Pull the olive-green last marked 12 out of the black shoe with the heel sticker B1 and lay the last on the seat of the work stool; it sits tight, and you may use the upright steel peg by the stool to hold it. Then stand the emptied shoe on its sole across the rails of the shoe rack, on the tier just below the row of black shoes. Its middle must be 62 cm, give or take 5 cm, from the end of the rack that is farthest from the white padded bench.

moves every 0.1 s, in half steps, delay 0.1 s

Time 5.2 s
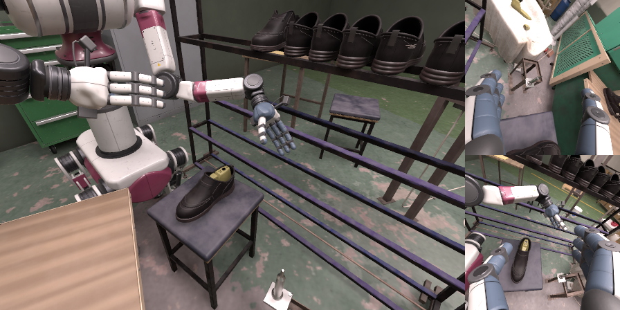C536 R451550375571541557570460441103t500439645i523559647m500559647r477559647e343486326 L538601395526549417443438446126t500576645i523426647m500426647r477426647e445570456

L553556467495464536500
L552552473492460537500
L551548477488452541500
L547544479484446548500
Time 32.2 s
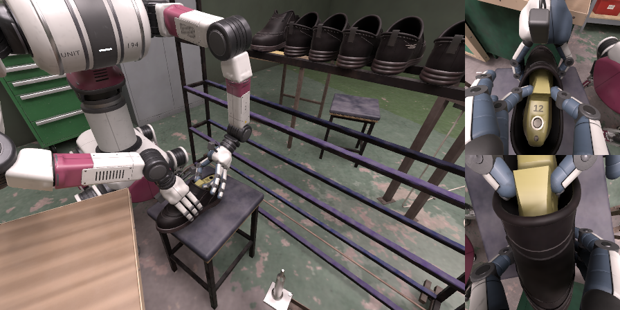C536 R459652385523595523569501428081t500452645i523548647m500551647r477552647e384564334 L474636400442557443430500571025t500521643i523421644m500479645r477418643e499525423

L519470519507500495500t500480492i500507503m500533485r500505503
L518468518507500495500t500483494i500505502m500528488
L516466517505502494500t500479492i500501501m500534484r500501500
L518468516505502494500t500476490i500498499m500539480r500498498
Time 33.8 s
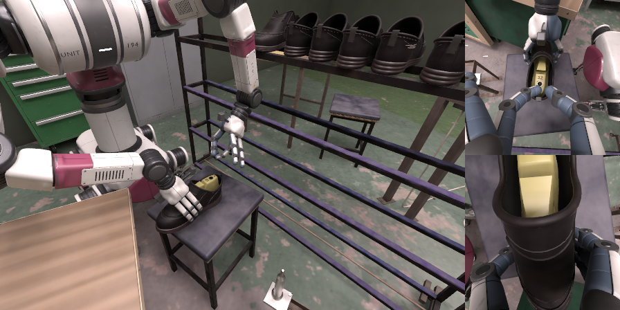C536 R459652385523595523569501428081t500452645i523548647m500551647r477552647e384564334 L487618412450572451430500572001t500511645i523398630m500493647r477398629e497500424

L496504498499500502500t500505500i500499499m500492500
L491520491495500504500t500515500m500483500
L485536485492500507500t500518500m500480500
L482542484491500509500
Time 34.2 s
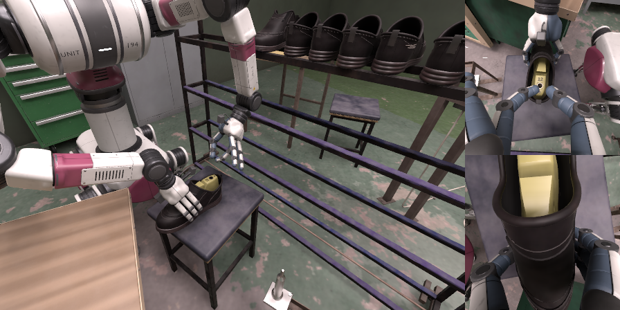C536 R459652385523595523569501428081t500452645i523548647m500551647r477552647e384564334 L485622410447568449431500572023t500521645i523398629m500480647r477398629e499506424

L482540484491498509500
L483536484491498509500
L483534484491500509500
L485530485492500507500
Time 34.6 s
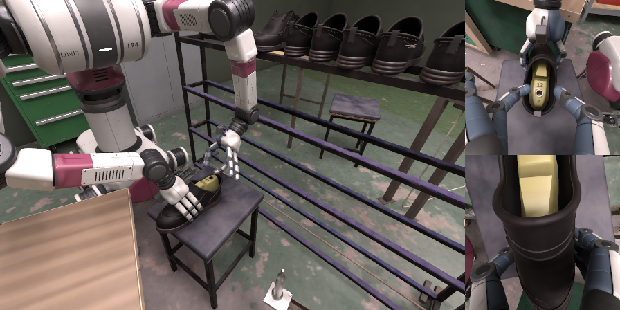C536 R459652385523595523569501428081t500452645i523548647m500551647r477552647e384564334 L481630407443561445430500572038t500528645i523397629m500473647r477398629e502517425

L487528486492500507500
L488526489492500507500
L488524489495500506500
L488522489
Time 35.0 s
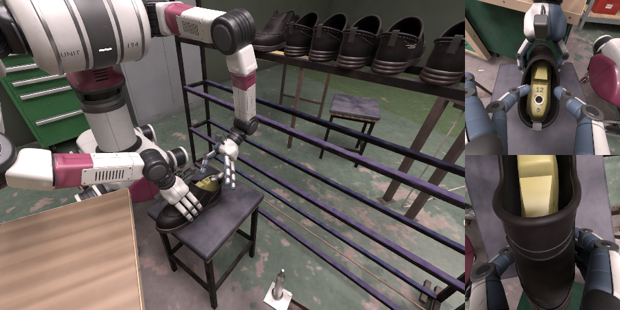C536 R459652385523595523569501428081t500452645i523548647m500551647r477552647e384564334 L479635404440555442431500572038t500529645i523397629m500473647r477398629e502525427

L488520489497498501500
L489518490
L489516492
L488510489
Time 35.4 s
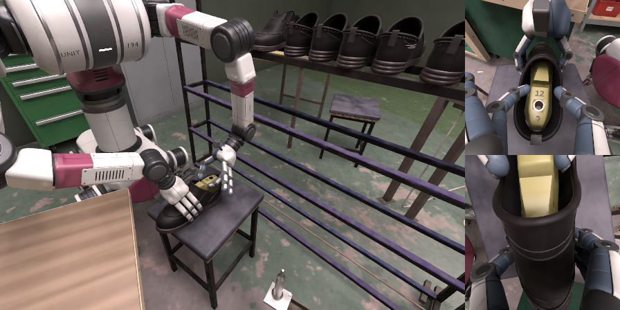C536 R459652385523595523569501428081t500452645i523548647m500551647r477552647e384564334 L476639401440554441430500571038t500529645i523397629m500473647r477398629e501530426

L486508488
L487506486
L486504488
L484502487
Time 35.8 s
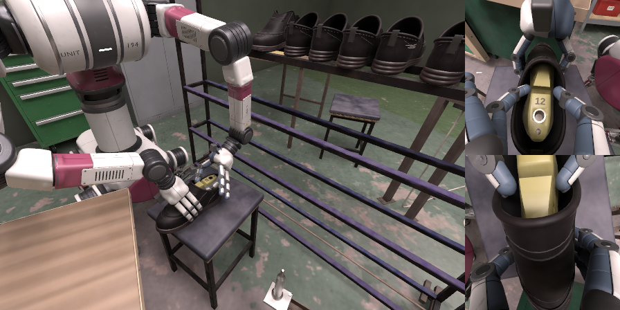C536 R459652385523595523569500428081t500451645i523548647m500551647r477552647e384564334 L473641399440554441430500571036t500527645i523397629m500473647r477398629e500531425

L486502488
L489502492t500503501
Lt500504501
Lt500505501
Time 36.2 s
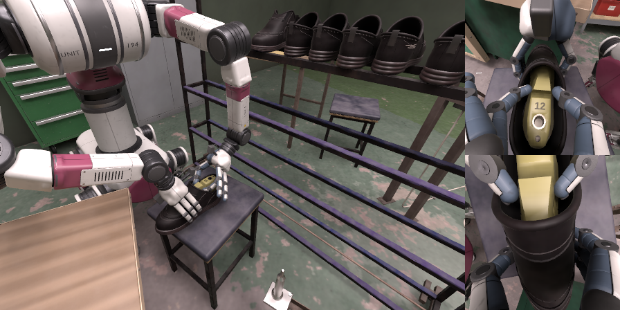C536 R458653384523595523569501428081t500451645i523548647m500551647r477552647e384564334 L472641397440554441430501571033t500526644i523397629m500475646r477398629e499531424

hold
Lt500501500m500501500
Lt500495499i500503503m500509498r500503502
L495500497t500489497i500506505m500517495r500506505
Lt500488497i500506505m500519494r500506505
Li500506505m500518494r500506505
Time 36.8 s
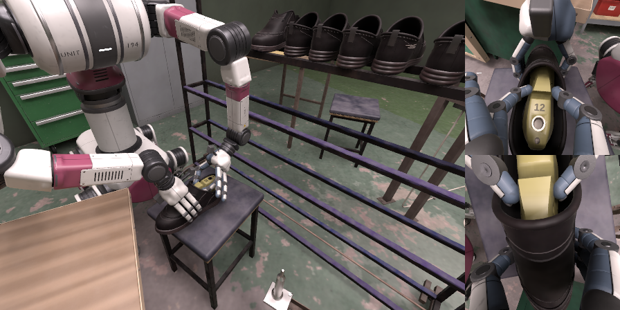C536 R459653384523595523569501428081t500451645i523548647m500551647r477552647e384564334 L472641397440554441430501571029t500523644i523402633m500476646r477402633e499531424

Lt500492498i500506505m500515496r500506505
Lt500494499i500507505m500512497r500507505
Lt500496499i500507505m500510498r500507504
Li500507504m500509498r500507504
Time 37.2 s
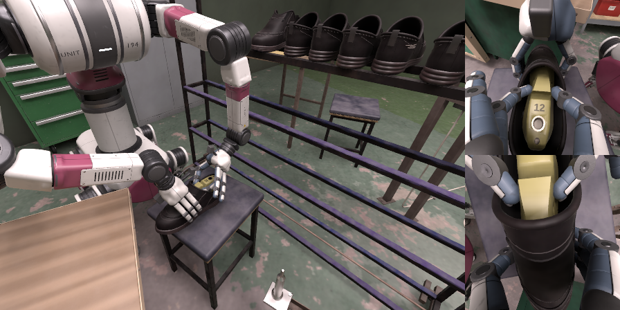C536 R459653384523595523569501428081t500451645i523548647m500551647r477552647e384564334 L472641397440554441430501571030t500523644i523409638m500476646r477410639e499531424

Lt500491497m500516495r500505503
Lt500479492i500502501m500533485
Lt500468483i500503501m500548470r500503502
Lt500466482i500504502m500550467r500504502
Li500505503m500550467r500504502
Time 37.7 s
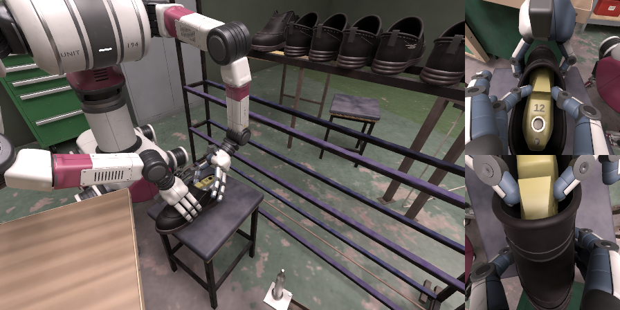C536 R459653384523595523569501428081t500452645i523548647m500551647r477552647e384564334 L472641397440554441430501571027t500522643i523416642m500477645r477417643e499531424

Li500505503r500504502
Li500505502r500504502
Li500503501
hold
hold
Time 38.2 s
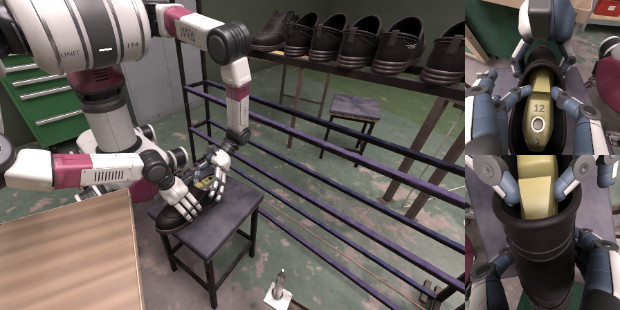C536 R459653384523595523569501428081t500452645i523548647m500551647r477552647e384564334 L472641397440554441430501571027t500522643i523422645m500477645r477421645e499531424

L499492502
L503484504502502501500
R502494501 L505482507503502499500
L507484508
L509484509502500496500
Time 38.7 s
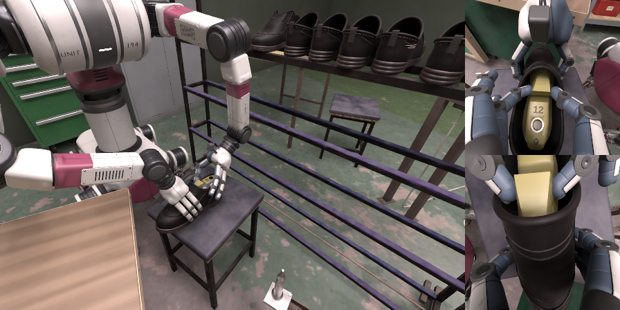C536 R459652385523595523569501428081t500452645i523548647m500551647r477552647e384564334 L473638398440555442430500572027t500522643i523422645m500477645r477421645e499527424

L509484509
hold
L502498501502500501500
hold
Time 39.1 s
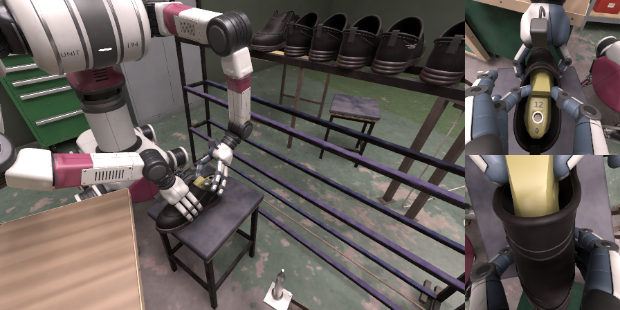C536 R459652385523595523569501428081t500452645i523548647m500551647r477552647e384564334 L474636400441556442430500572027t500522643i523422645m500477645r477421645e500524423

L500498500
hold
hold
L503496504
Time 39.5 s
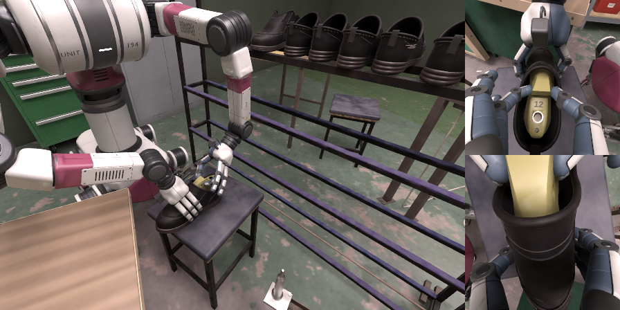C536 R459652385523595523569501428081t500452645i523548647m500551647r477552647e384564334 L474636400441557443430500572027t500522643i523422645m500477645r477421645e499524423

L505490507501500498500
L509486509502500496500
L510484507502500496500
L507486508
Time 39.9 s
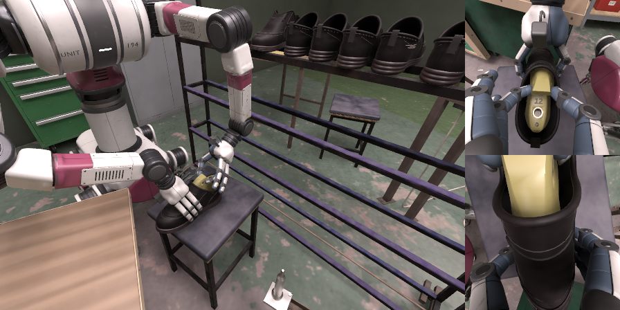C536 R459652385523595523569501428081t500452645i523548647m500551647r477552647e384564334 L476633401442559443430500572027t500522643i523421645m500477645r477421645e500521423

L507486508504500497500
L508484506
L507484508504500497500
L505490507
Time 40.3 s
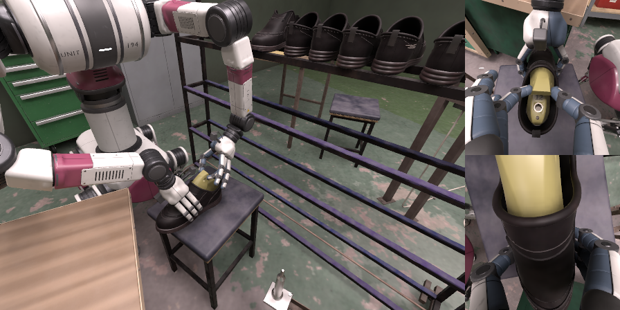C536 R459652385523595523569501428081t500452645i523548647m500551647r477552647e384564334 L477630403443561445430500572027t500522643i523421645m500477645r477421645e499517423

hold
L500498500
hold
hold
L503494504501500498500
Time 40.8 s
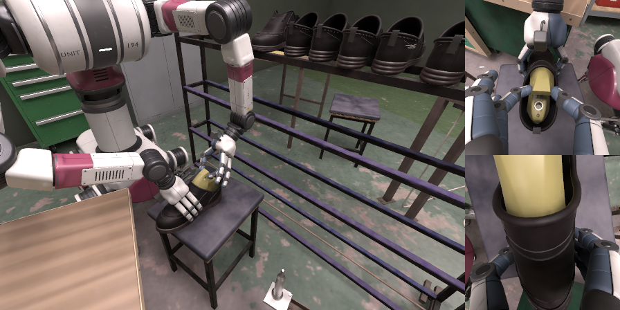C536 R459652385523595523569501428081t500452645i523548647m500551647r477552647e384564334 L478630403443562445430500572027t500522643i523421645m500477645r477421645e499516423

L507488508
L509484509504500497500
L511482510504500497500
L511482513504500497500
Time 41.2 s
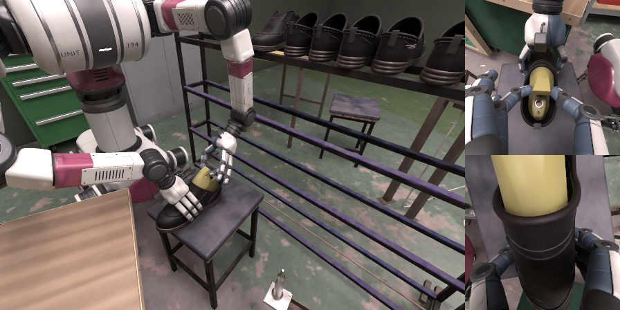C536 R459652385523595523569501428081t500452645i523548647m500551647r477552647e384564334 L479627405445564446430500572027t500522643i523421645m500477645r477421645e499512423

L513484514504500497500
L511484510504500497500
L509484509504500497500
L508488506
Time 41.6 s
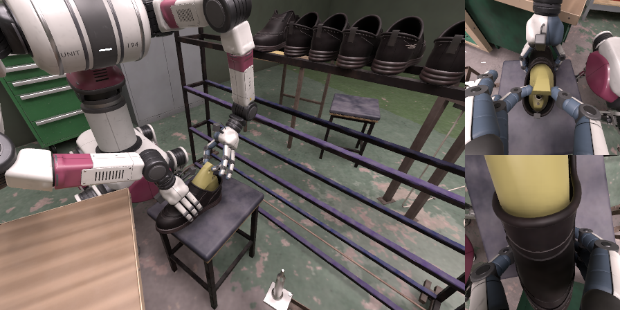C536 R459652385523595523569501428081t500452645i523548647m500551647r477552647e384564334 L482624407447567448430500571026t500522643i523421645m500477645r477421645e498508423

hold
hold
L509488509502500496500
L518476518503500495500
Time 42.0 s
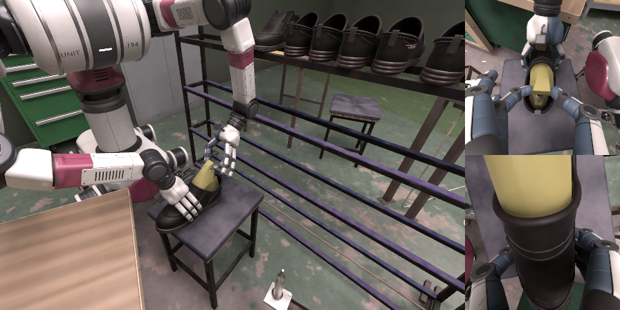C536 R459652385523595523569501428081t500452645i523548647m500551647r477552647e384564334 L483623408447568449430500571026t500522643i523421645m500477645r477421645e498506423

L520472522505502494500
L522474523505502494500
L521472520505500496500
L523472521504500497500
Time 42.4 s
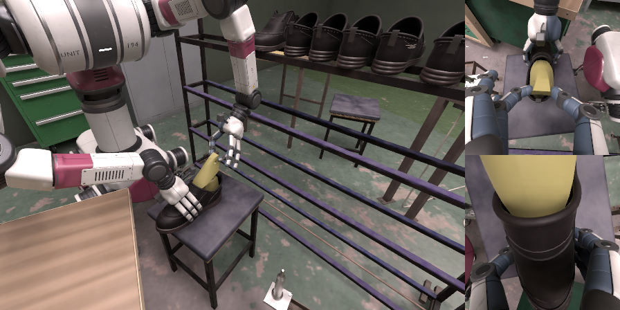C536 R459652385523595523569501428081t500452645i523548647m500551647r477552647e384564334 L488617413450572451430500572026t500522643i523421645m500477645r477421645e497500424

L520474522504500497500
L521472520
L522466518501500498500
L523462512
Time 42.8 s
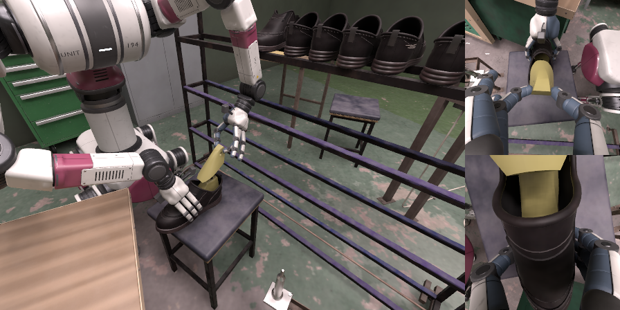C536 R459652385523595523569501428081t500452645i523548647m500551647r477552647e384564334 L493609418452574453430500572026t500522643i523421645m500477645r477421645e497494426

L529466493499500502500
L535476471498500504500
L539496448498500504500
L541514431496500503500
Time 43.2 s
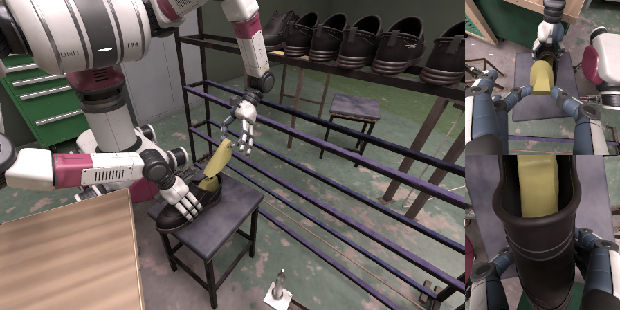C536 R459652385523595523569501428081t500452645i523548647m500551647r477552647e384564334 L500606412450572452430500572026t500522643i523421645m500477645r477421645e496492426

L538534427495500504500
L531550433493500505500
L519568447492498507500
L508582459489498508500
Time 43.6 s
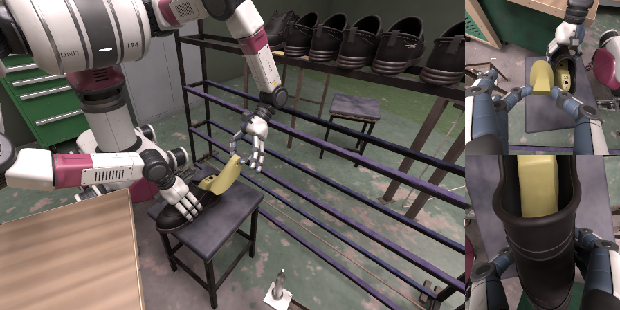C536 R459652385523595523569501428081t500452645i523548647m500551647r477552647e384564334 L506618396446567449431499572026t500522643i523421645m500477645r477421645e499506424

R498500499501500498500 L497592471489498508500
R498502499504500497500 L491596479488498510500
R496504498505500496500 L490598484488498510500
R497504496505500496500 L492596485489498508500
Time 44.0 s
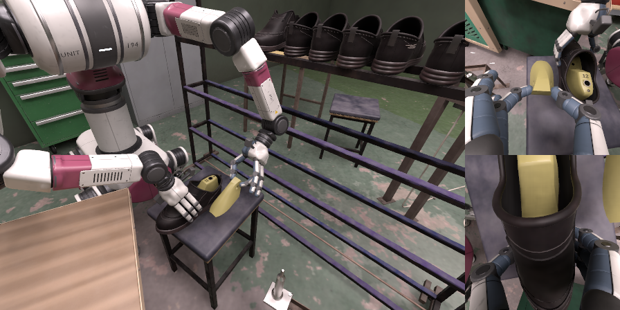C536 R459653385525594525569501428081t500452645i523548647m500551647r477552647e382565334 L505636392442560445431499572026t500522643i523421645m500477645r477421645e502530427

R497504496505500496500 L492582489492498507500
R497504496505500496500 L495566493493498505500
R497504496503500495500 L497548496494498503500
R496504498502500496500 L496534498
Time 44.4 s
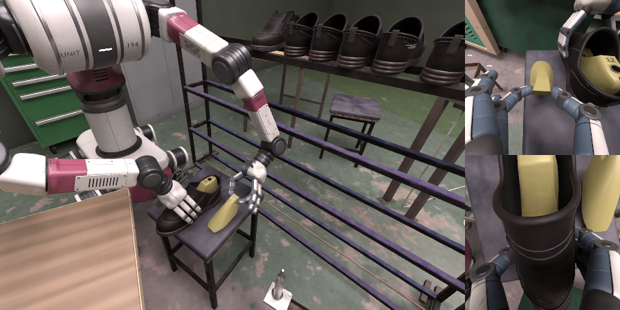C536 R458655384528592527569501428081t500452645i523548647m500551647r477552647e380566333 L503651390439554442431500572026t500522643i523421645m500477645r477421645e501550433

L498528499497498501500
R498498499501500498500 L500526500
R500496500 L499516502499500502500
R500496500 L500504500
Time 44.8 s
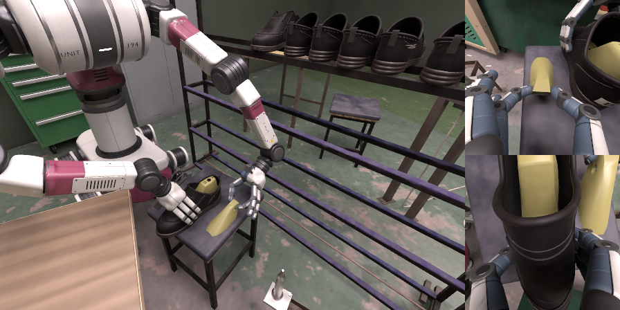C536 R458655384529592528569500428081t500452645i523548647m500551647r477552647e379566333 L503656389439553441430500572026t500522643i523421645m500477645r477421645e499557436

hold
hold
R500500500t500532496i500485499m500484500r500485500 Lt500474488i500501500m500540479r500501500
Rt500511500i500495500m500495500r500495500 Lt500491497i500501500m500515495
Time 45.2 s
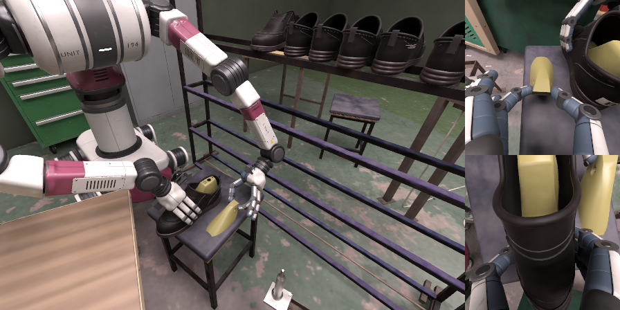C536 R458656384529592528569500428082t500451645i523548647m500551647r477552647e379566333 L503656389439553441430500572027t500522643i523422645m500477645r477421645e499557436

Rt500499500i500501500m500501500r500501500 L500500500t500501500i500499500m500499500r500499500
Rt500498500i500502500m500502500r500502500 Lt500502500i500499500m500498500r500499500
Rt500498500i500502500m500502500r500502500 Lt500503500m500498500
Lt500504500m500497500
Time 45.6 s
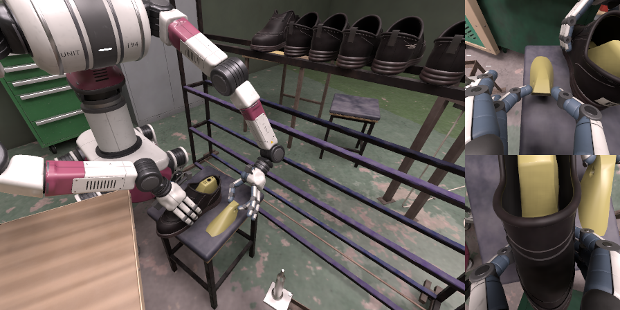C536 R458655384529591528569500428087t500449645i523551647m500553647r477555647e379566333 L503656389439553441430500572031t500524644i523421645m500475646r477421645e499557436

Lm500497500
Lt500504500i500491495r500491495
Lt500504501i500486492m500498501r500486492
Lt500504501i500486492m500498501r500483489
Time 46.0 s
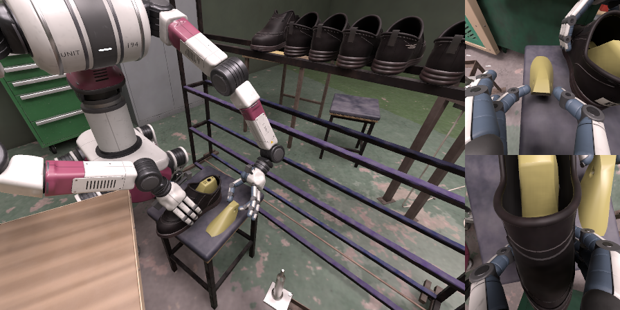C536 R458655384529591528569500428087t500448645i523551647m500554647r477555647e379566333 L503656389439553441430500572038t500528644i523414641m500472646r477414641e499557436

R500496500 L500494500i500487491r500487491
R504484505504500497500 L501474503501500498500i500489492r500490492
R507470508508500493500 L503450506502500496500i500492493r500493495e522428480
R507464508510498489500m500499500 L500432509504500497500t500501500i500495496
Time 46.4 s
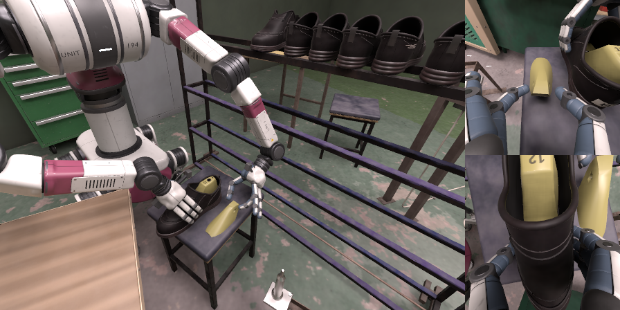C536 R459651385532589532569501428087t500448645i523552647m500554647r477555647e378565332 L504649390440555441430500571042t500530645i523400631m500471647r477398630e502549434

R509464509511498488500t500499500m500497500r500498500 L493424514504500497500r500498498
R508464506511500488500r500496500 L478428520504502497500
R507468504513500489500t500498500m500498500r500496500e478498491 L461436527504502497500r500498498
R505482503508500493500 L445452532504502497500r500496496
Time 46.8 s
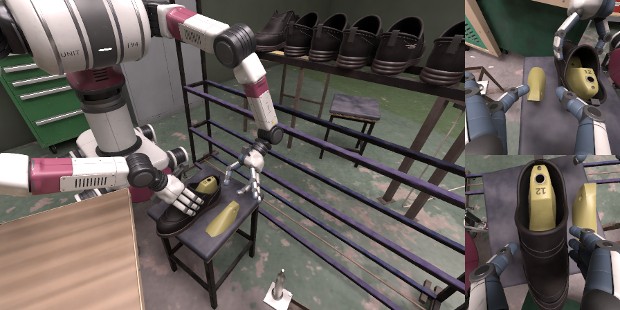C536 R461644387538584538570501428086t500448645i523552647m500551647r477552647e374563330 L499636394442557442430500571043t500531645i523398629m500471647r477400632e503528428

R502494501 L438468535504502497500r500496496
L437488535
L439504531
L443512527
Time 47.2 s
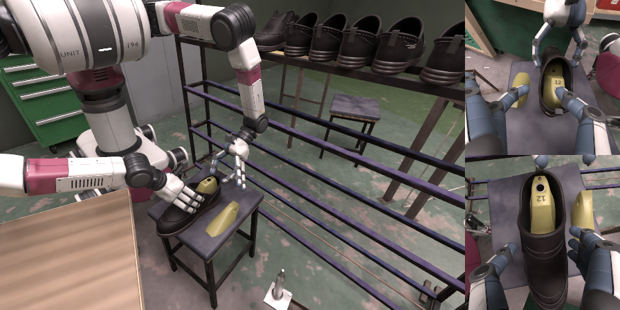C536 R461644387539583539570501428086t500447645i523552647m500551647r477551647e374564330 L485632402442559443430500572043t500531645i523398629m500471647r477400632e502521426

L453510521
L473506513
hold
hold
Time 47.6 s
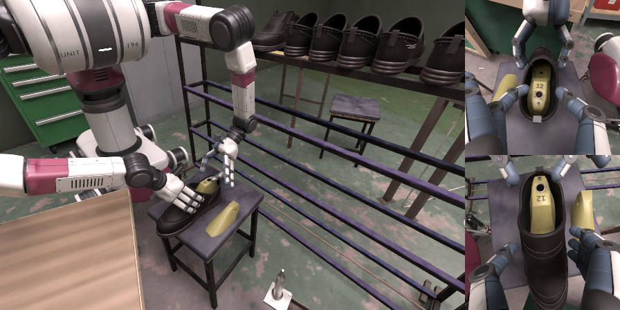C536 R461644387539583539570501428086t500447645i523552647m500551647r477551647e374564330 L479634405442559444430500572043t500531645i523398629m500471647r477400632e502522425

hold
Rt500504500i500495500m500495500r500496500
hold
Ri500495500m500495500r500495500
Rt500503500i500495500m500495500r500495500
Ri500495500m500495500
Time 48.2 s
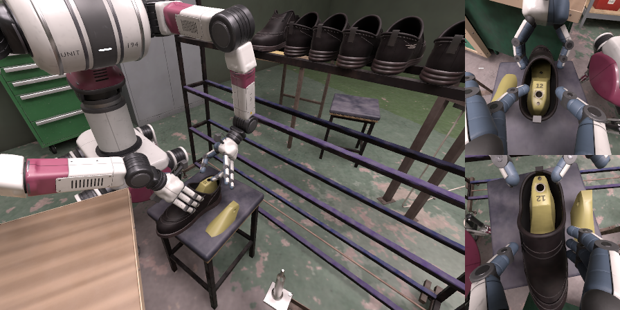C536 R461644387539583539570501428078t500450645i523547647m500546647r477548647e374564330 L479634405442559444431500572043t500531645i523398629m500471647r477400632e502522425

Rt500503500i500495500m500495500r500501500
Rt500503500i500495500m500500499r500501500
Rt500504500i500495500m500501500
Rt500504500i500500499
Ri500501500
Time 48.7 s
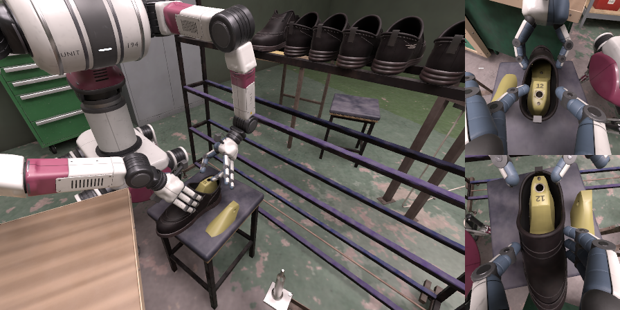C536 R461644387539583539570501428072t500455645i523543646m500545647r477547647e374564330 L479634405442559444431500572043t500531645i523398629m500471647r477400632e502522425

Rt500504500
Rt500504500
Rt500499500
Rt500514498i500492500m500492500r500492500
Rt500530493i500483498m500484498r500484499
Rt500541487i500477496m500478497r500477497
Rm500479497
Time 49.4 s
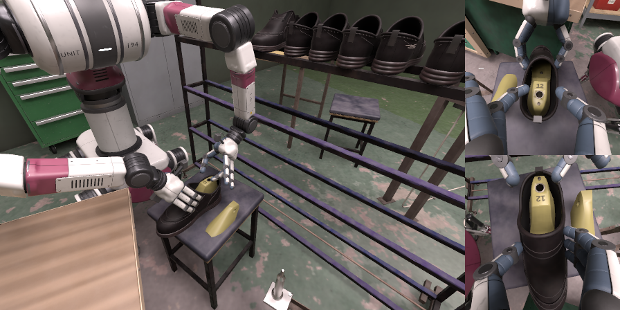C536 R461644387539583539570501428064t500460645i523541646m500542646r477544647e374564330 L479634405442559444431500572043t500531645i523398629m500471647r477400632e502522425

Rt500540486i500475495m500476496r500476496
Rt500539486i500475495m500475496r500475496
hold
Ri500477496m500477496r500477497
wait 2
R499498502
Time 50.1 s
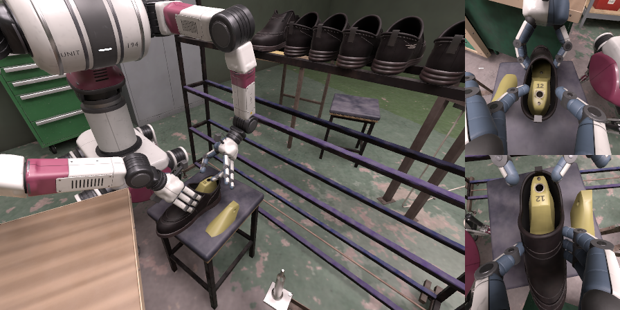C536 R461644387539583539570501428059t500462644i523539646m500540646r477542647e374564330 L479634405442559444431500572043t500531645i523398629m500471647r477400632e502522425

hold
hold
R500500500
R498504499
R497508501
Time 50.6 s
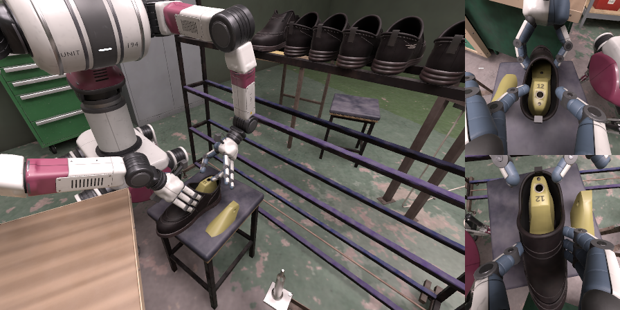C536 R461644387540583539570500428061t500461644i523539647m500541647r477543647e374564330 L479634405442559444431500572043t500531645i523398629m500471647r477400632e502522425

R497510501
hold
hold
L496516495
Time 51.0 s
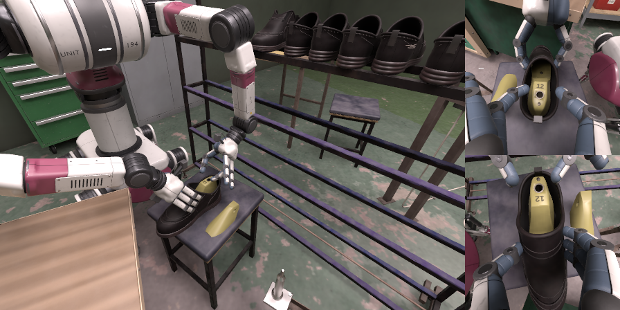C536 R461644387540583539570500428063t500460644i523540647m500541647r477543647e373564330 L479634405442559444431500572043t500531645i523398629m500471647r477400632e502522426

L491530491
L489534490
L492530494
L496526495
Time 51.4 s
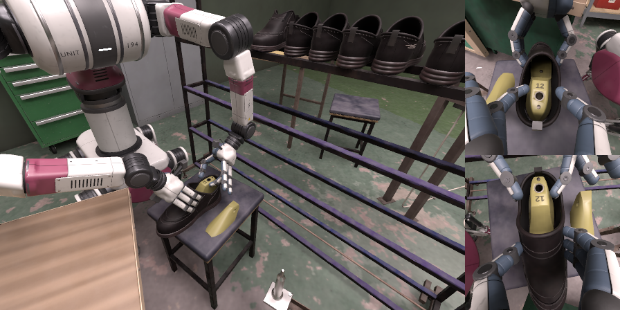C536 R461644387540583539570500428063t500460644i523540647m500541647r477544647e374564330 L477641403441559444431500572043t500531645i523398629m500471647r477400632e501528425

L497522496
L499514497
L500506500
Lt500502501
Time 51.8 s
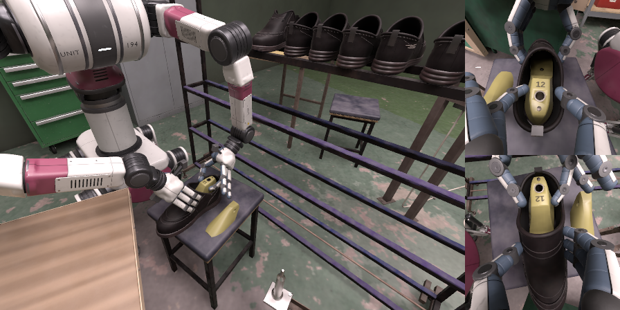C536 R461644387540583539570500428064t500459644i523540647m500542647r477544647e374564330 L477643403441558444430499572042t500529644i523398629m500470647r477400632e500531425

hold
Lt500498501r500497497
Lt500497501
Lt500496501
Lt500496501r500497497
Lt500495500
Lt500495500
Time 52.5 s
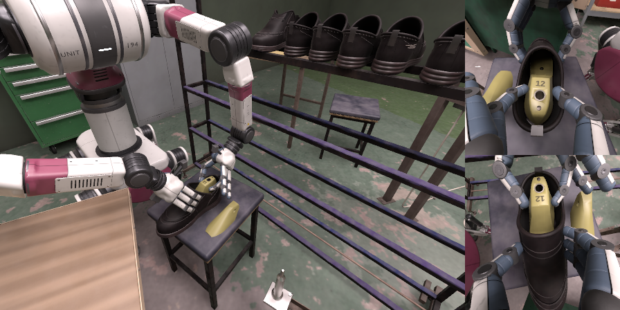C536 R461644387540583539570500428064t500459644i523540647m500542647r477544647e374564330 L476644403442559444431500572037t500523645i523398629m500468647r477401632e500531425

Lt500494500m500501500
Lt500493498m500513497r500497497
Lt500479491i500503502m500535487r500499499
Lt500468482i500506505m500551472r500502502
Lt500465479i500506505m500554468r500505504
Lt500464479i500506505m500554467r500506504
Lt500465480i500506505r500506504
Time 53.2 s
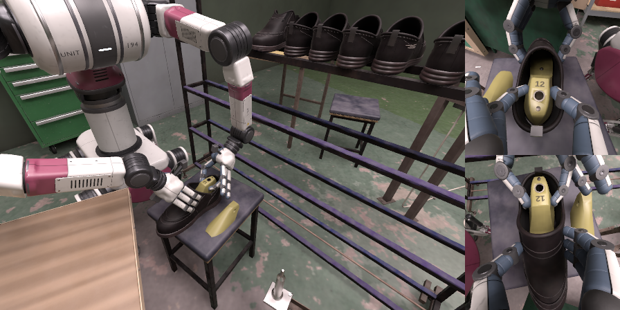C536 R461644387540583539570500428064t500459644i523540647m500542647r477544647e374564330 L476644403442559444431500572031t500520644i523403634m500471646r477405636e500531425

Li500507505r500505503
Li500507505r500507504
hold
Li500503502r500507504
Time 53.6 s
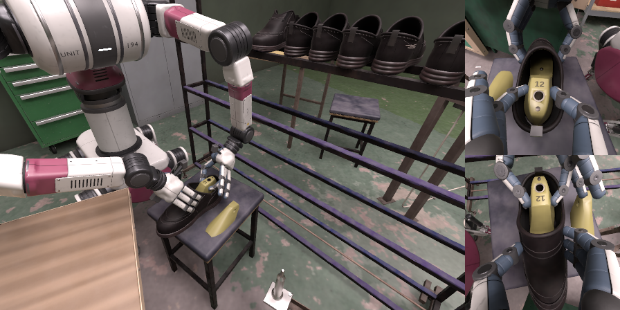C536 R461644387540583539570500428064t500459644i523540647m500542647r477544647e374564330 L476644403442559444430500572031t500520644i523411640m500471646r477413641e500531425

Lr500506503
L500494500501500498500
L498488499504500497500
L496482498504500497500r500503501
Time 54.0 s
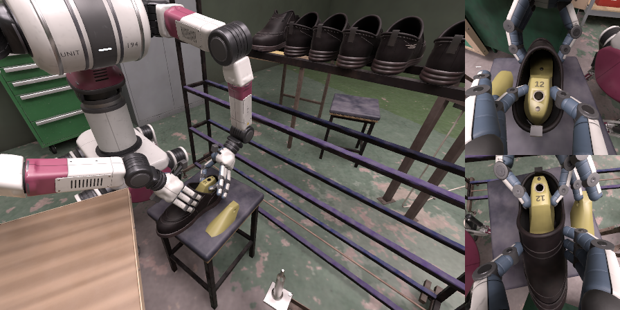C536 R461644387540583539570500428064t500459644i523540647m500542647r477544647e374564330 L476643403443559444430501572031t500520644i523413641m500471646r477419644e500529424

L497484501505500496500
L500488500
hold
hold
